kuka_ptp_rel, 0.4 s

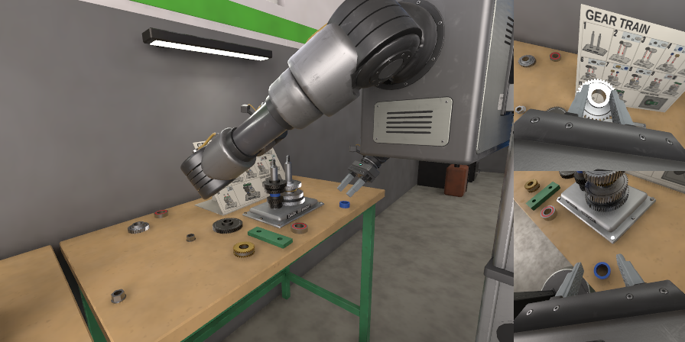R joints 72 57 -119 130 -8 -26 -114, 396 -165 63, 33 62 -71, 89 -46 1, 61. L joints 52 24 -68 119 33 -104 -140, 605 143 232, 78 10 -62, 12 -99 0, 38. Torso joints 786. Base. Camera -150 630 358, 79 -57 -22, -60 -80 -6

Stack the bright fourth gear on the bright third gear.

L: PTP_REL {A1 -1.60, A2 -8.51, A3 -0.51, A4 4.33, A5 -0.64, A6 -0.20, A7 -7.88}
L: GRIP(0.0)
